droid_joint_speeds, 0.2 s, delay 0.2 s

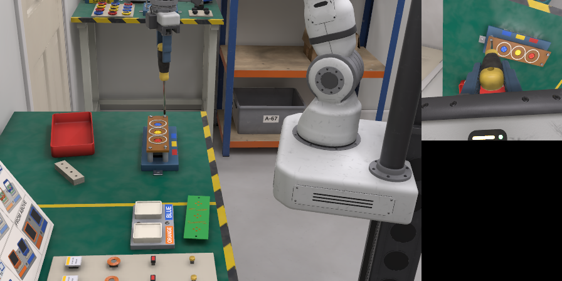R joints 14 14 113 0 53 -48, 500 -108 236, 0 0 -100, -57 82 0, 31. Torso joints 500. Base. Camera 135 1241 691, 15 -88 -45, -98 -19 4

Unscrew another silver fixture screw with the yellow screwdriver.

[0.01, -0.02, 0.04, 0.03, -0.04, 2.15, 1.00, 0.000, 0.000, 0.000, 0.00]
